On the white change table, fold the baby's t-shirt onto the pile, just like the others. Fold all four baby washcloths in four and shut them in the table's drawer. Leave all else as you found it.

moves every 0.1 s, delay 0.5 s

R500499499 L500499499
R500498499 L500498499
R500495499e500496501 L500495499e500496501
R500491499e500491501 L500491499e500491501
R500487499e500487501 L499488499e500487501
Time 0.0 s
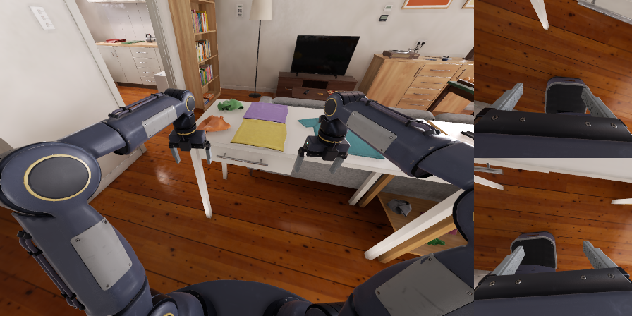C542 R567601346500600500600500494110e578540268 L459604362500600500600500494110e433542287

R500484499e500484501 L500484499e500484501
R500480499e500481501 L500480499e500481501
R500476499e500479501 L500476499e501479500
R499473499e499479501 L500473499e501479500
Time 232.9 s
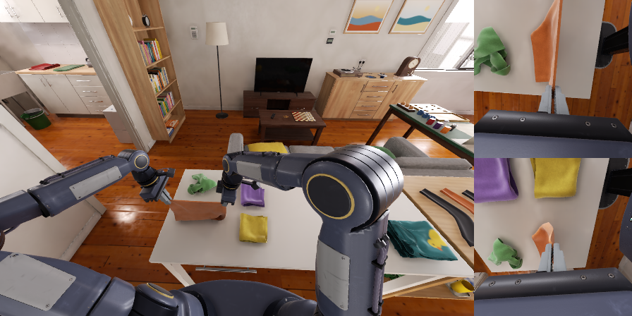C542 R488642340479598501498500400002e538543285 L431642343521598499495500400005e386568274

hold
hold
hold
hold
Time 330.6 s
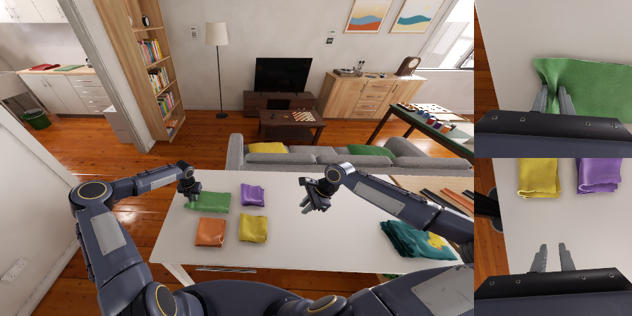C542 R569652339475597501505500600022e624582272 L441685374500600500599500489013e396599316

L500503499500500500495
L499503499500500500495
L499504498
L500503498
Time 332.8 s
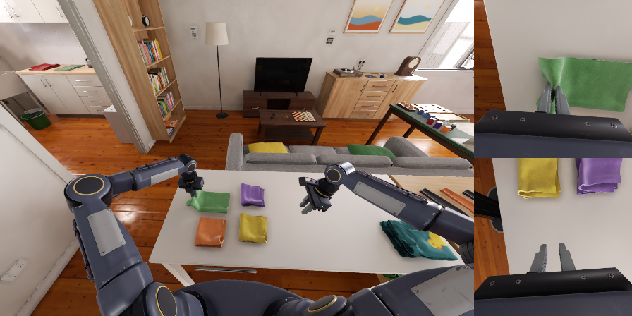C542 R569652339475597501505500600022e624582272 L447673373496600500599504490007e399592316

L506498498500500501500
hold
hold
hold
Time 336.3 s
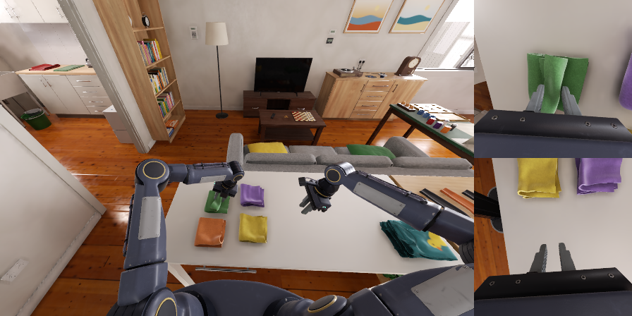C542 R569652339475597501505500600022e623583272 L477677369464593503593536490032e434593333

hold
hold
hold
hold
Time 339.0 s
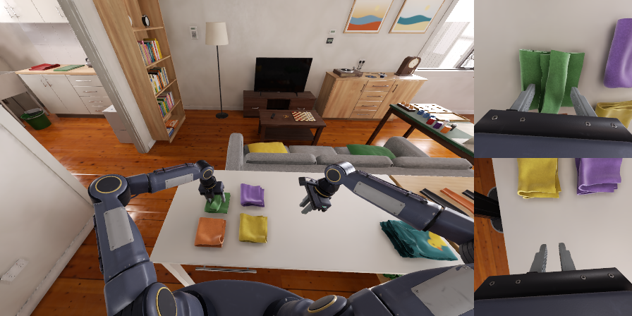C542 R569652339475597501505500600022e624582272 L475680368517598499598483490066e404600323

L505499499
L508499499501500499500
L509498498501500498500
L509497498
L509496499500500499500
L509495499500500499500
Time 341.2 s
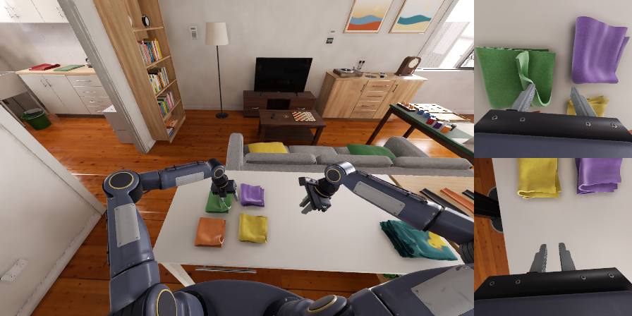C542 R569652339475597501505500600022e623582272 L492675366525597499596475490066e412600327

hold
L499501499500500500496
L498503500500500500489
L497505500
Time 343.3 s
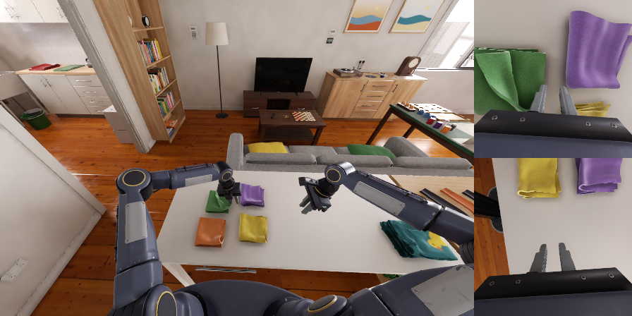C542 R569652339475597501505500600022e623582272 L497678366519598499598480490024e418601331

L499492499500500501500
L500492499
L500493499
L499495499
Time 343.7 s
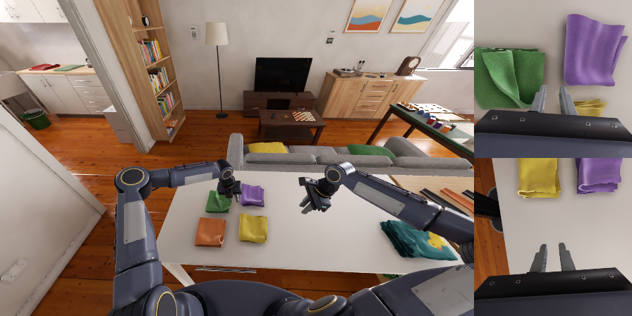C542 R569652339475597501505500600022e623582272 L497675366519598500598481490024e419598330

L499497499e498503500
L499498499
hold
hold
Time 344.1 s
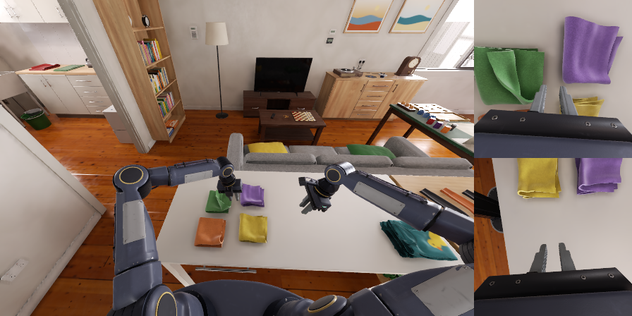C542 R569652339475597501505500600022e623582272 L497672366518598500598482490024e419596330

L495496502500500500506
L490492506500500501516
L485489510
L481489512500500501525
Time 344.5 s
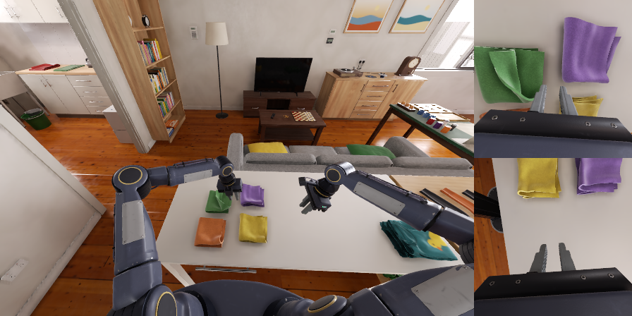C542 R569652339475597501505500600022e623582272 L497671366518598499598482490024e419597330

L478492513500500501500
L477496513500500501507
L475500514500500501500e492506498
L475503514500500501506e493508499
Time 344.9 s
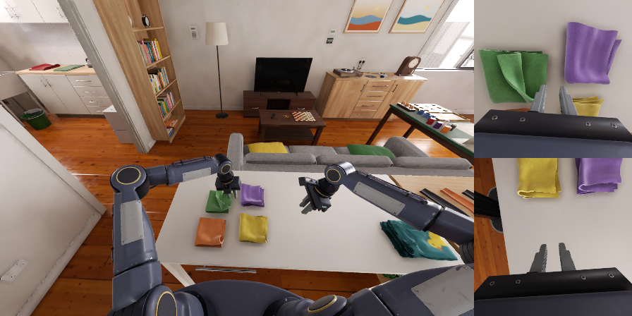C542 R569652339475597501505500600022e623582272 L492668369517599499598483490042e417596329

L478506512500500501500e494507499
L484509508500500501500e497508501
L489517505
L494523503
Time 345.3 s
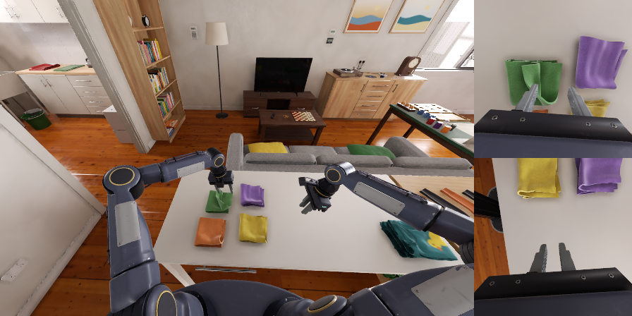C542 R569652339475597501505500600022e623582272 L482667376515599499598485490061e414596327

L499521501
L502515499
L502507499
hold
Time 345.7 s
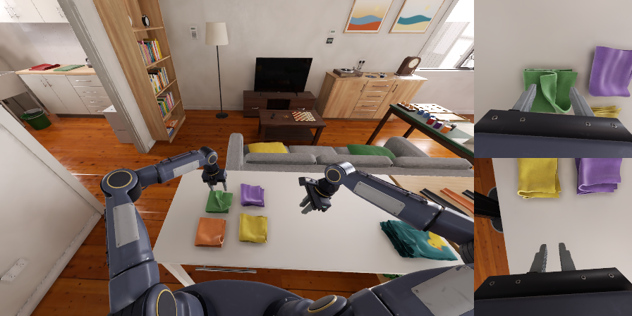C542 R569652339475597501505500600022e623582272 L476673380514599499598486490062e412599327

hold
hold
hold
hold
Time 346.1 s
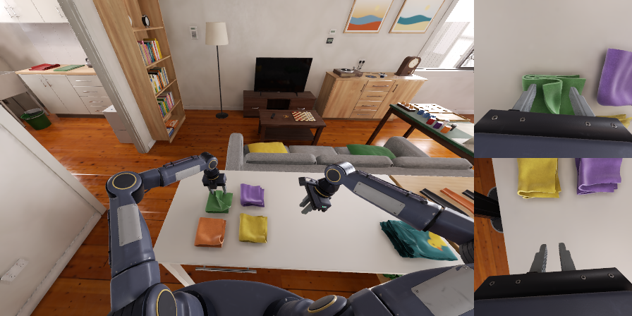C542 R569652339475597501505500600022e623582272 L476679380514599499598486490062e412602328

hold
L500499499
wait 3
L502499498
L505499498
L508499498501500499500
L510499499
L510498498500500499500
L511498498
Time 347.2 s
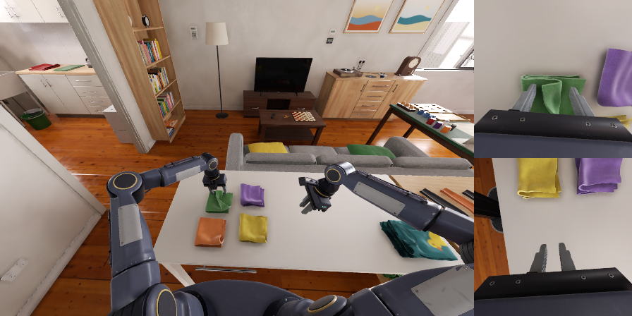C542 R569652339475597501505500600022e624582272 L477679379514599499598486490062e413602328

L511498498500500499500e505504503
L510498499500500499497e505504503
L509498499500500499500e505504503
L510499498500500499489
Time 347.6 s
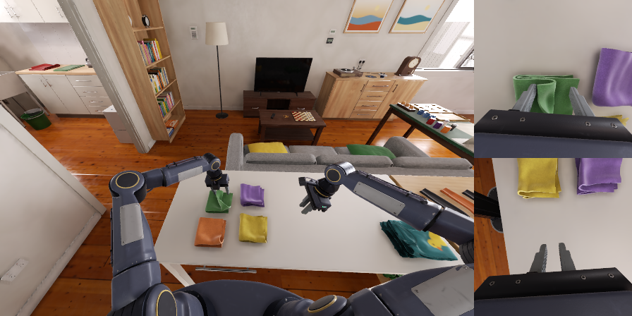C542 R569652339475597501505500600022e623582272 L481679379515599499598485490062e415602329

L511500498
L511501498500500500485
L510502498
L509502498501500500494
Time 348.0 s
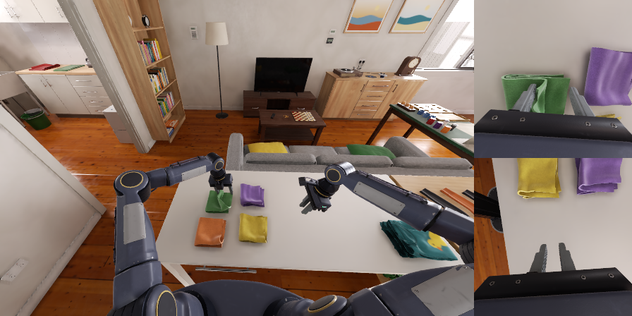C542 R569652339475597501505500600022e623582272 L486678379517599499598483490061e417603330

L508499498
L506495498
L503492499
L501490499
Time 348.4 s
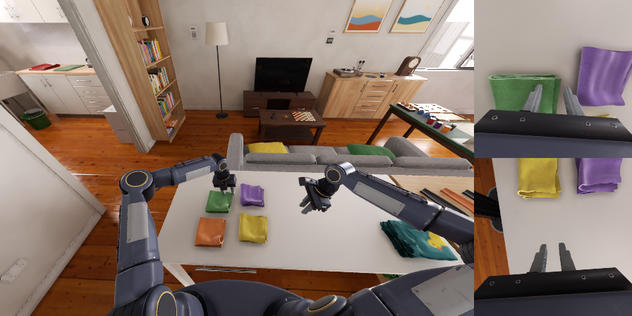C542 R569652339475597501505500600022e623582272 L491679378517599499598483490040e420604332

L500489498
L500488498
L500489498
L500491498
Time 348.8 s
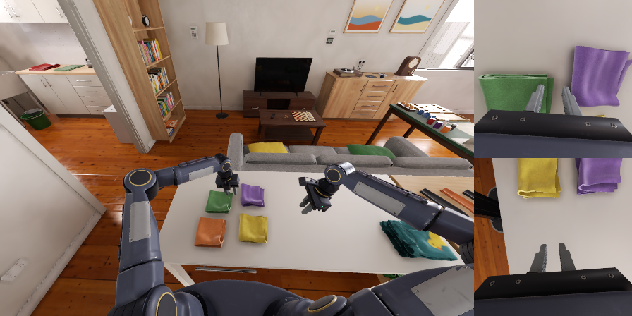C542 R569652339475597501505500600022e623582272 L493677378517599500598483490034e422603332

L499495499
L499498499
hold
hold
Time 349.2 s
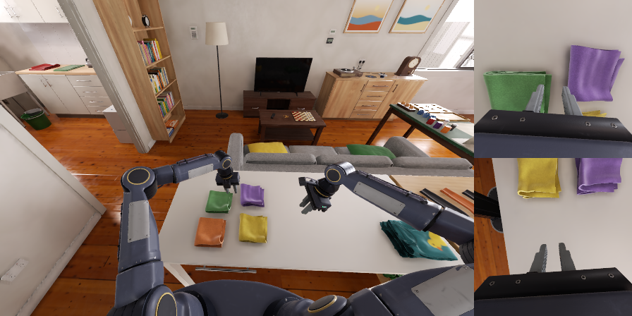C542 R569652339475597501505500600022e623582272 L494673378517599500598483490034e422600332

L492494493500497499500e489498495
L484488486501493499500e479491489
L476484479503488499500e471481481
L472483475504486498503e466476474
L469486473504486497500e465477470
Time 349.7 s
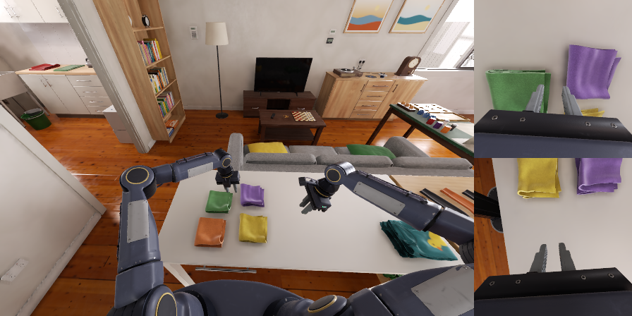C542 R569652339475597501505500600022e623582272 L493671377517599500598483490034e422599331

L468491473504485497500e466477466
L467495473505485496500e468480463
L467496474506486495500e470481460
L467496475506487495500e474481458
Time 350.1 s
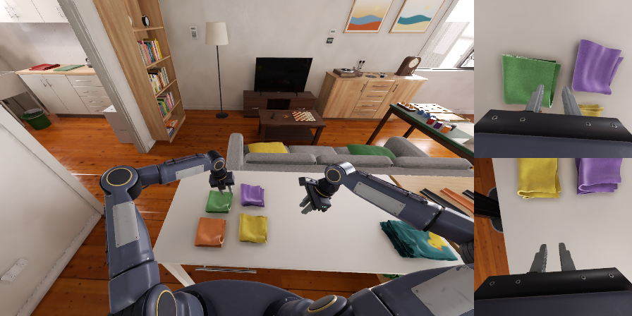C542 R569652339475597501505500600022e623582272 L484666370518598507598481505034e410592323

L467497475505487496500e478480456
L466498475505486496500e482480454
L465497474506486495503
L465497475506487495500
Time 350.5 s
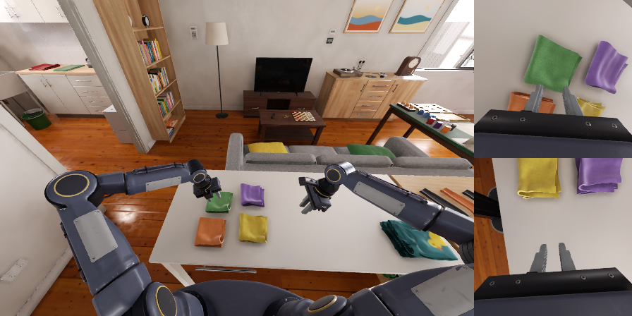C542 R569652339475597501505500600022e624582272 L468662357522595521593473527037e395582307

L464498476505486495500
L463498475505486495500e502478448
L463498476506486496500e507480450
L469499480505489497500e510483461
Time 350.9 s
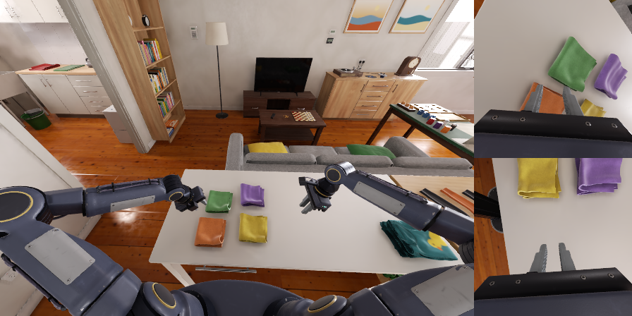C542 R569652339475597501505500600022e624582272 L453661346523591534583464542037e387572285

L477500485503492497500
L487499492502495498500
hold
hold
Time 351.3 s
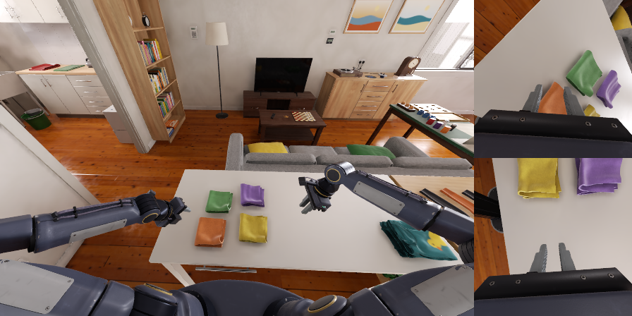C542 R569652339475597501505500600022e624582273 L437661337521587546570454555040e388562263

hold
hold
B495495500
B487485500
